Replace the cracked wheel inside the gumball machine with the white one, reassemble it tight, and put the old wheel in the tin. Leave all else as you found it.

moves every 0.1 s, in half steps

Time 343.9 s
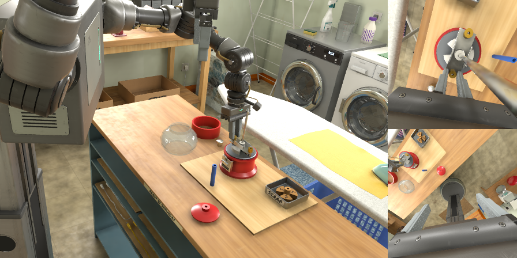C529 R507565453500600500508500400110e470481395 L551677553508599492432500427021e499580587

L500500500500392500500
L499500498500400500500
L500498500500436500500
L499500498500476500500
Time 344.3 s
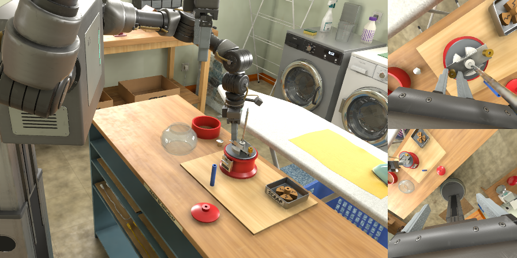C529 R507565453500600500508500400110e470481395 L551677553512599498483500401021e498584588

hold
L500500500500500500488
hold
hold
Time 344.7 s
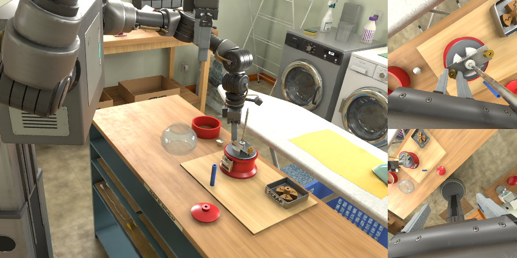C529 R507565453500600500508500400110e470481395 L551677553512599498484500401016e498584588

hold
hold
hold
hold
L500500500500500500504
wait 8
L500502500
hold
hold
L500502500500546500500e501484502
L500502500500592500500
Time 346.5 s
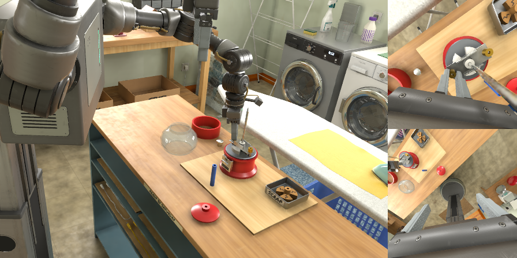C529 R507565453500600500508500400110e470481395 L551677553512599496471500404016e498583588

L500502500500608500500
L500502500500610500500
L500502500500610500500
L500502500502604499500e516474479
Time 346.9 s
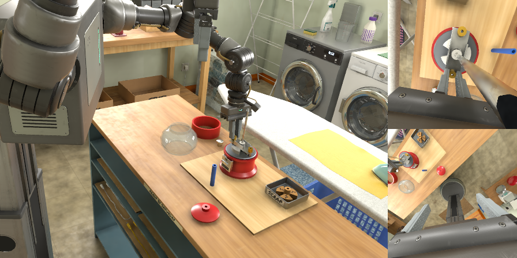C529 R507565453500600500508500400110e470481395 L551677553505599489411499454016e500579586

L501502502502566499500
L501500502500526500500
hold
hold
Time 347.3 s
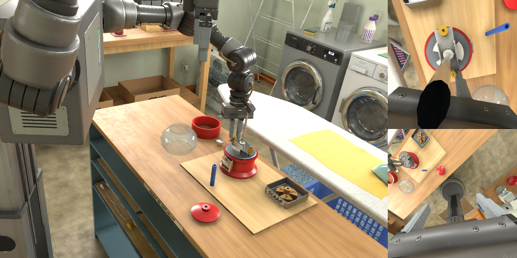C529 R507565452500600500508500400110e470481395 L551677553502599488402499482017e502577584

hold
hold
hold
L500500500502542499500
L500500500502578499500
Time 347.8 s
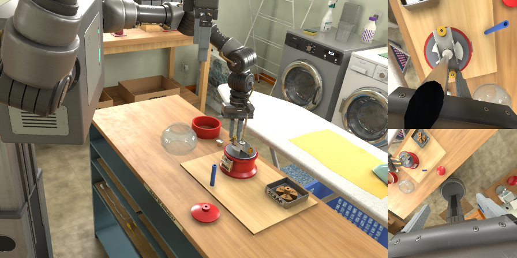C529 R507565453500600500508500400110e470481395 L551677553500599488400500494017e502576583

L500500500500560500500
L502500499
hold
hold
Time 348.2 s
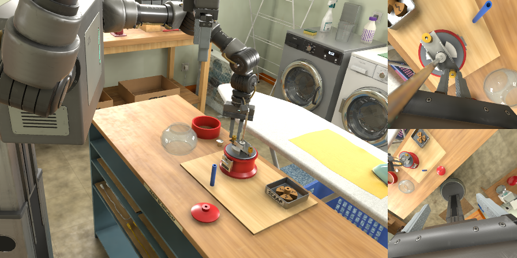C529 R507565452500600500508500400110e470481395 L551677553497599488402499521016e504575581

hold
hold
hold
L500500500500500500510
L500500500500500500505
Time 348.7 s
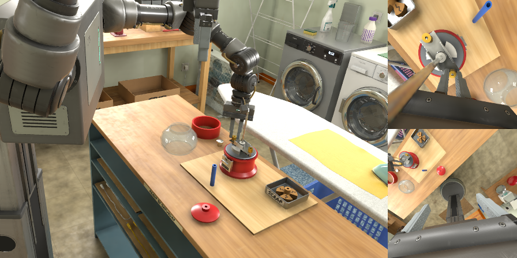C529 R507565453500600500508500400110e470481395 L551677553497599488402499521016e504575581

hold
hold
L500500500
hold
hold
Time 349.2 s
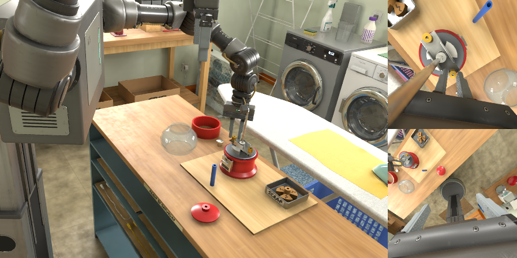C529 R507565453500600500508500400110e470481395 L551677553497599488402500521021e504575581

hold
L500488500
L495478504499498498500
L484480521497488500500
L468494544493480501500
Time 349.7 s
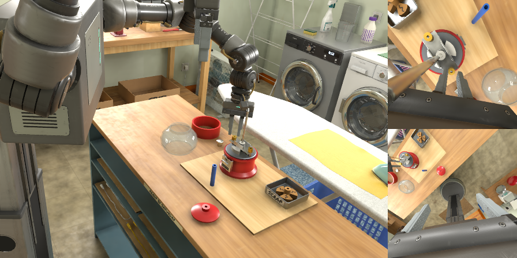C529 R507565452500600500508500400110e470481395 L550674555498599487402500517021e502573584

L460508561488472502500
L451520573487468500503
L448524576486466499500e425514576
L447524574486464499500
